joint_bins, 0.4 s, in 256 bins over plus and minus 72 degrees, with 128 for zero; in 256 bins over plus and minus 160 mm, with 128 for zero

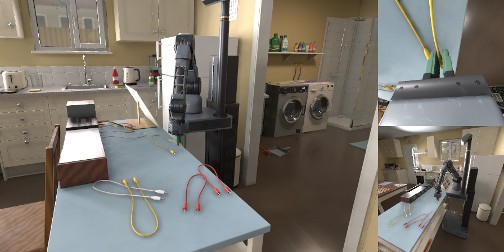R joints -57 34 123 0 23 -41, 264 311 50, 1 0 -100, -99 -13 -1, 11. Torso joints 527. Base. Camera 658 1391 472, -37 -89 -28, -92 38 1

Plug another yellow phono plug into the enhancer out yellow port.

150 124 126 128 135 143 1 128 128 128 128
